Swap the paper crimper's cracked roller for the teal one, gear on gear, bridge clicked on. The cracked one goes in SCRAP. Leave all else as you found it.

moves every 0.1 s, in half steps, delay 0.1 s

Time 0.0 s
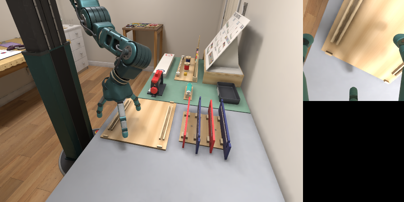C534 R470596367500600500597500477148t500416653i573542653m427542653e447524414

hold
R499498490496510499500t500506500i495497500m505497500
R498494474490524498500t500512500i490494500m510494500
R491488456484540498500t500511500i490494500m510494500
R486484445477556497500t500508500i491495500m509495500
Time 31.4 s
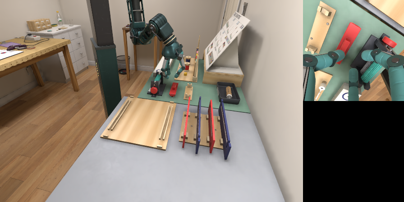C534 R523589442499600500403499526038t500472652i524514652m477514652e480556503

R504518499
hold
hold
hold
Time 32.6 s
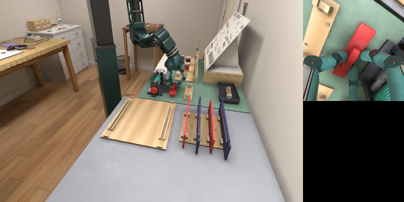C534 R525604445500600500403500525028t500478653i520511652m480511652e479557508

Rt500511494i486492492m514492492
Rt500527482i469482474m532482474
Rt500539468i459476455m541476455
Rt500540468
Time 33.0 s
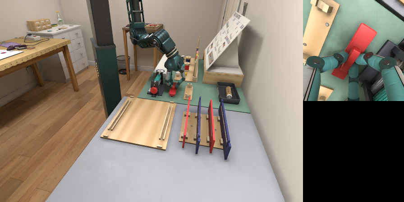C534 R525604445500600500403500525009t500480653i508505648m492505648e479557508

Rt500543467i467481463m533481462
hold
hold
hold
R500486500
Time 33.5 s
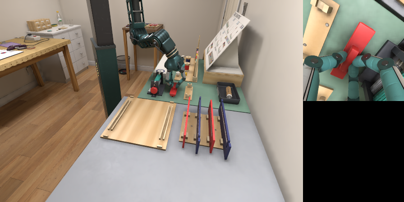C534 R525604445500600500403500525006t500479653i506503646m494503647e479557508

R500468500
R500448500
R499432501
R491418503
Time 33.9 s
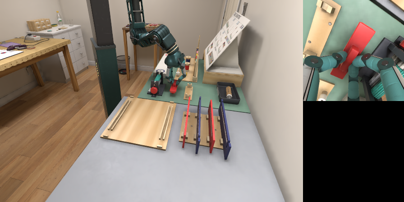C534 R525600445500600500403500525006t500479653i506503646m494503647e479557507

R477414505
R449434513
R422462520
R412484524
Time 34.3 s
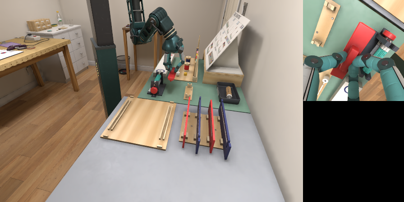C534 R520582447500600499403500525006t500479653i506503646m494503647e479556504

R419498522
R444512517
R472518508
R490514501
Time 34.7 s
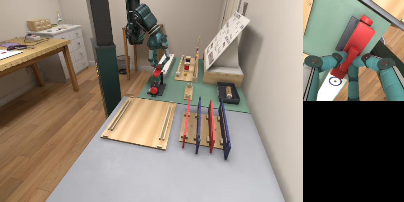C534 R503580451501600500403501525006t500479653i506503646m494503647e474558510

hold
hold
hold
R501506501500500497500
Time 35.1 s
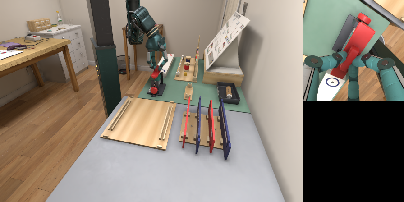C534 R502582451500600500403500525006t500479653i506503646m494503647e473558512

R501512501499500496500
R501518501499500496500
R500520500
R500520500
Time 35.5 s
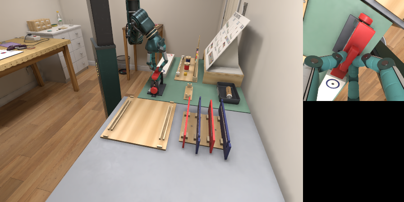C534 R502585452502600499403503525006t500479653i506503646m494503647e472558514

R500520500
R500520500
R500520500
R500522500
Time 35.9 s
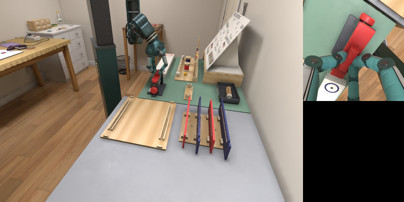C534 R502589452503600499403503525006t500479652i505503646m495503647e472559515

R500526500
R500526500
hold
hold
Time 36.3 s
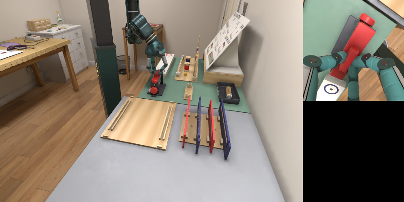C534 R502589452504600498403505525006t500479652i505503645m495503646e472559516

R501516499
R501508499
R500502500
R500496500
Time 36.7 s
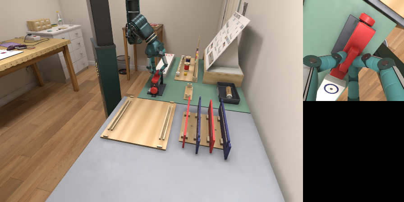C534 R502589452503600499403504525006t500479652i505503646m495503646e472559516

R500494500
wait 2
R500498500t500525487i481489484m519489484
R500500500t500500499i499500500m501500500
Rt500499500i501500500m499500500
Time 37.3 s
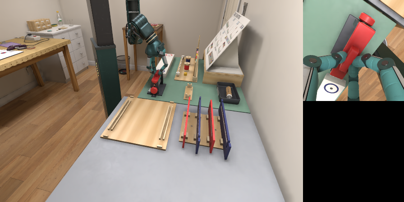C534 R502589452503600499403503525006t500479652i505503646m495503646e472559516

Rt500499500i501501500m499501500
R500500500t500499500i501501500m499501500
R500498500t500498500i502501500m498501500
R500482500t500491500i512507503m487508503
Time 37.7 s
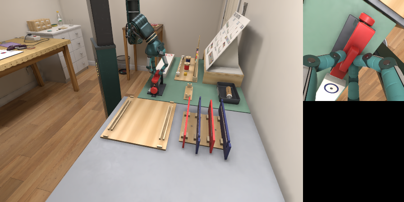C534 R502589452503600499403503525011t500476652i508504647m492504647e472559516

R499462501499500499500t500486500i523513505m476514504
R493440501496500490500t500483500i525514504m475514504
R486426503496500482500t500483500i522513502m479512502
R480428505495500477500i515508501m486508501
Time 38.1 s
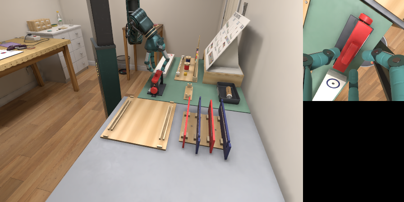C534 R502581452506600498403506525051t500461652i527515651m472516651e472558514

R480440505495500477500t500495500
R484456504495500480500t500500501
R489472503497498486500t500501500
R496488501
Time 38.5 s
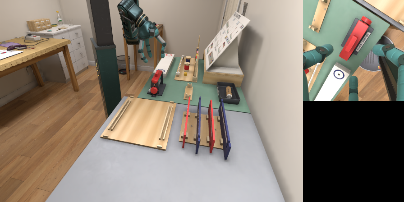C534 R498568452522597493406523525079t500451652i541524652m459524652e470558511

R500496500
R500500500
hold
hold
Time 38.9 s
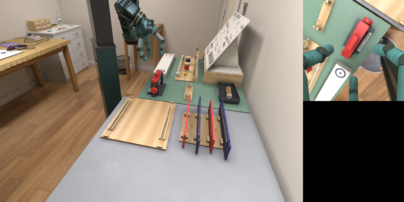C534 R498566453525597494406526524079t500452652i541524652m459524652e469558511

hold
hold
hold
hold
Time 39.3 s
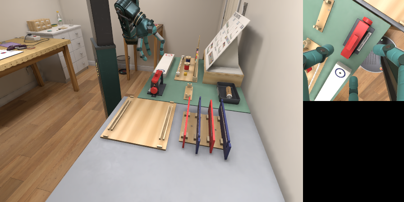C534 R498566453525597494406526524079t500452652i541524652m459524652e469558510

hold
hold
hold
hold
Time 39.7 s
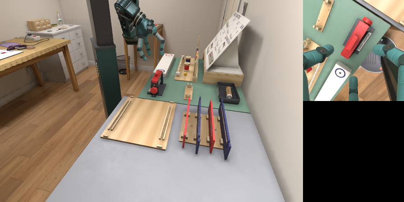C534 R498566453525597494406526524079t500452652i541524652m459524652e469558510

done
